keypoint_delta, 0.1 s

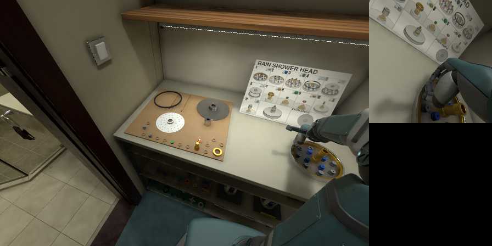R 512 535 399, 2 100 2, 64 -2 77, 4, tips 18 33 106, 18 59 108, 7 44 65. Base. Camera 581, 0 72 70, 100 0 0

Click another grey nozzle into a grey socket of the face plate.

R536502492502500504498500496t501502499i501496498m500500500
